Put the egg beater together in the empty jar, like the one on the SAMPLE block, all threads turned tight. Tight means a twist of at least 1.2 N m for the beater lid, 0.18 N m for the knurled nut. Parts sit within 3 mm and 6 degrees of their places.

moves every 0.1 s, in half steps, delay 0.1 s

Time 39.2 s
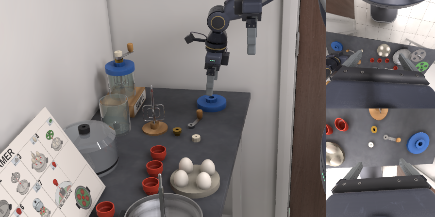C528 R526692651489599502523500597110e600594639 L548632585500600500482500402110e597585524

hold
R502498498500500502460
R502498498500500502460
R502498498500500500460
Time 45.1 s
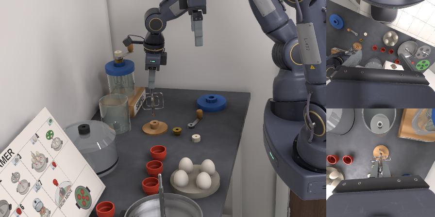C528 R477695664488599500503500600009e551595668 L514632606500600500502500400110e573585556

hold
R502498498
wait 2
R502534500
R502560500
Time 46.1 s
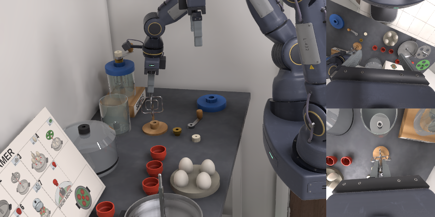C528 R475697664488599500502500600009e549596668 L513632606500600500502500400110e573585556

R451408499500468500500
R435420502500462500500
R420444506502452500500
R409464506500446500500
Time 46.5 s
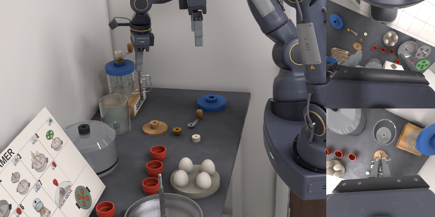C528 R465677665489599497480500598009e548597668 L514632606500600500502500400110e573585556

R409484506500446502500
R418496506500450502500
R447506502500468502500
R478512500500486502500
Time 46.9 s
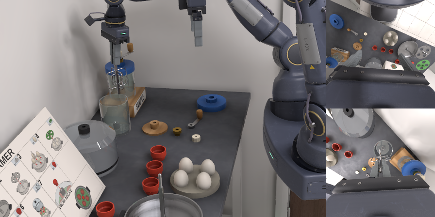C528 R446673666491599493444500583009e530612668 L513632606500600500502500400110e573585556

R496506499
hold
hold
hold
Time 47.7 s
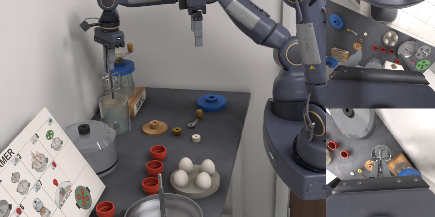C528 R443677666490599492439500579009e528615668 L514632606500600500502500400110e573585556

R502576498
R502574498
R504556499
R504538499
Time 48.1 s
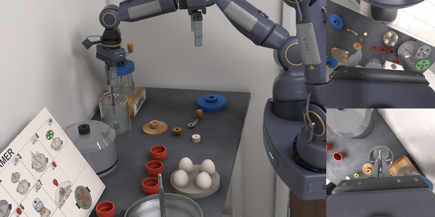C528 R443692666490599492439500579009e526618669 L513632606500600500502500400110e573585556

R502514500
R502502498
hold
hold
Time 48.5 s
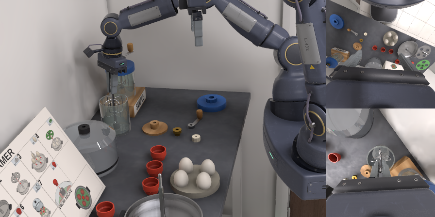C528 R443699667490599492439500579009e525619670 L514632606500600500502500400110e573585556

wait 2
R504502499
R504506499
R504508499
R504508497
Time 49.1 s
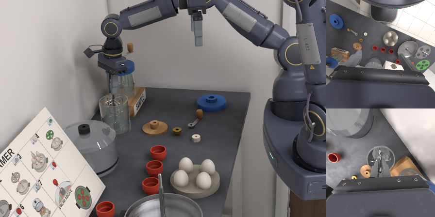C528 R443700667490599492439500579009e525620670 L514632606500600500502500400110e573585556

R502508498
R502508500
R502508500
R504510497
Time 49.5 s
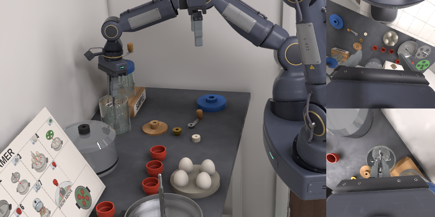C528 R443702667490599492439500579009e524620670 L514632606500600500502500400110e573585556

R502508498
R502508498
R502508498
R502508498
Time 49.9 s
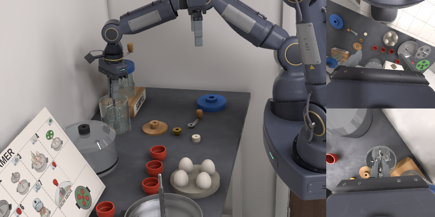C528 R443704667490599492439500579009e524621670 L514632606500600500502500400110e573585556

R502508498
R502506500
R502498498
hold
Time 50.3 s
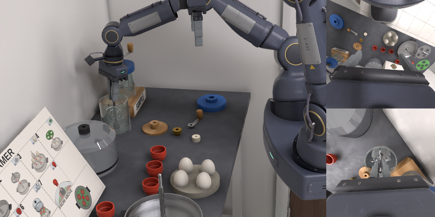C528 R443706667490599492439500579009e523622670 L514632606500600500502500400110e573585556

hold
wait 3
R502498500500500500518
hold
hold
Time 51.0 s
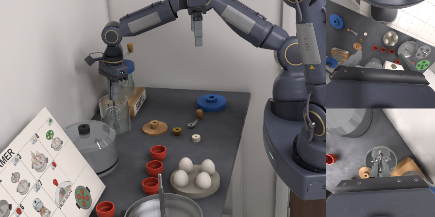C528 R443706667490599492439500579009e523622670 L514632606500600500502500400110e573585556

hold
hold
R504498497
R504496497
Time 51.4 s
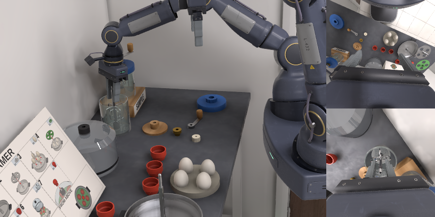C528 R443706667490599492439500579027e523622670 L514632606500600500502500400110e573585556

R502486498
R502474500
R502460500
R506452499500498500539
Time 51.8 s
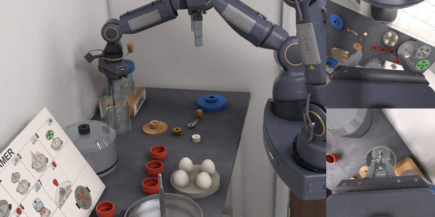C528 R443703667490599492439500579027e524621670 L514632606500600500502500400110e573585556

R519446504
R539446513
R570460525502500498500
R592482535503498495500
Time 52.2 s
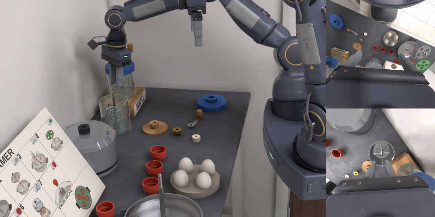C528 R448692669490599492438500579033e529615671 L514632606500600500502500400110e573585556

R604504543503498495500
R604518541504498497500
R601530539504498497500
R597538536503498495500
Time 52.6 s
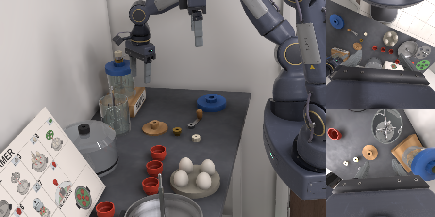C528 R467693677492600494437499578066e544603677 L514632606500600500502500400110e573585556

R597544538503498495500
R593544537501498496500
R595544538501498496500
R595544538504498497500
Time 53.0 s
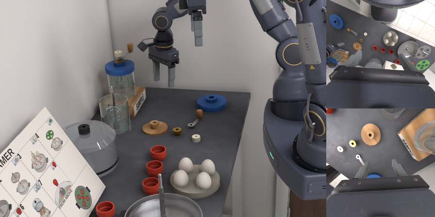C528 R490704686495600496436500577066e554598681 L514632606500600500502500400110e573585556

R595544536504498497500
R597546536503498495500
R595544536
R595544536504498497500
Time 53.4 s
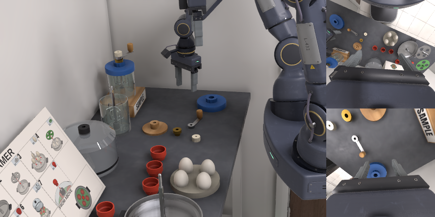C528 R507712694497600498435500576066e561596684 L514632606500600500502500400110e573585556

R590544533504498497500
R581542529501498496500
R555530522502498498500
R535522513
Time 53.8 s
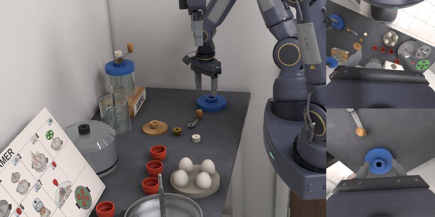C528 R526722701499600499434500575066e565597688 L514632606500600500502500400110e573585556

R517510503
hold
hold
hold
hold
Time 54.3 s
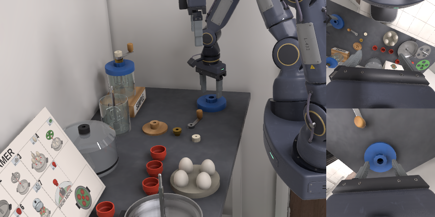C528 R530725703500600500434500575066e565597689 L514632606500600500502500400110e573585556

R502510498
R501522496
R502526498
R502522498
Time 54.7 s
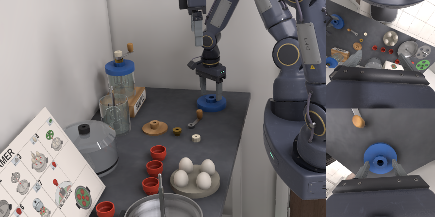C528 R530729703500600500434500575066e563599690 L514632606500600500502500400110e573585556

R502512498
R504504497
hold
R502498500502500500460
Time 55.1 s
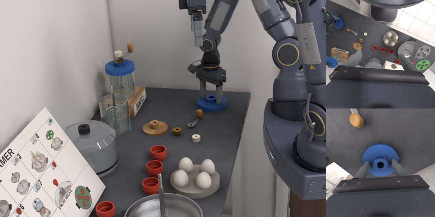C528 R530731703500600500434500575066e560601691 L514632606500600500502500400110e573585556

R502498500502500500460
R502498498500500500460
R502498498
R502498498500500500460
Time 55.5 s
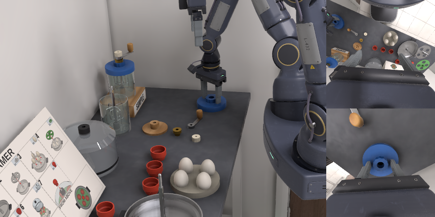C528 R530731703500600500434500575050e560601691 L514632606500600500502500400110e573585556

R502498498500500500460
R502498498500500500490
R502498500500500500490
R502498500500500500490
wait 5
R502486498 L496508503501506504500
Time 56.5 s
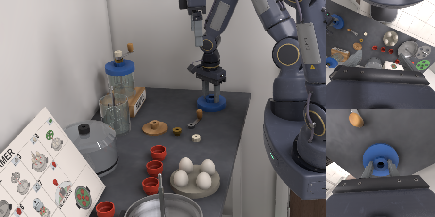C528 R530731703500600500434500575041e560601691 L514632606500600500502500400110e573585556

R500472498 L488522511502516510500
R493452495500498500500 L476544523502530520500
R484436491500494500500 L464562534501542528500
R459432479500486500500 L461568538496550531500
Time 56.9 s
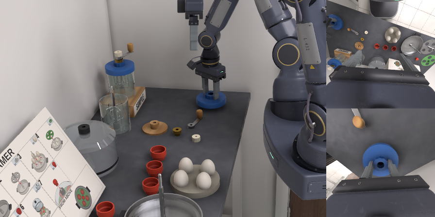C528 R529726702500600500433500575041e564598689 L510637609493600501490500400110e573585556

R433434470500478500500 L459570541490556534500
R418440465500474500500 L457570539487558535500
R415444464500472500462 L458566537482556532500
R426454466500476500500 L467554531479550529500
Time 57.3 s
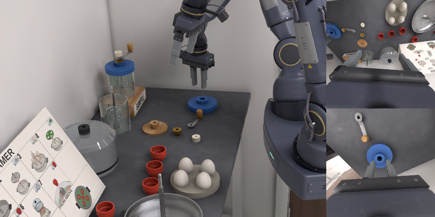C528 R517712697500600500424500564031e567594685 L501652617471596502454488412110e572586559

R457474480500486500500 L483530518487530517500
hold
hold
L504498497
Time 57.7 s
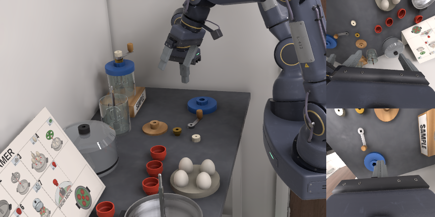C528 R507706693501600500417500555000e564595684 L496660621459591501438473426110e571587564

R502498498
R502498498500500500540
R502498498500500500540 L502498498
R502498498500500500540
R502498500500500500540
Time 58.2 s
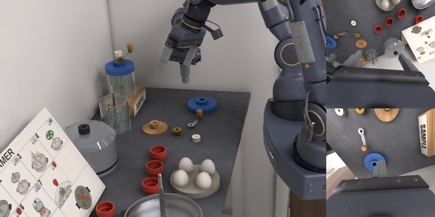C528 R507706693501600500417501555003e564595684 L496660621459591501438473426110e571587563

R502498500500500500540
R502498498500500500534
hold
hold
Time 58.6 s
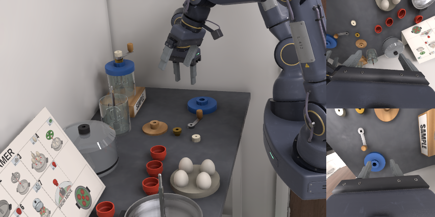C528 R507706693501600500417501555061e564595684 L496659621459591501438473426110e571587563

R506504501
R513512504
R526528507500498500500
R539548513500496502500
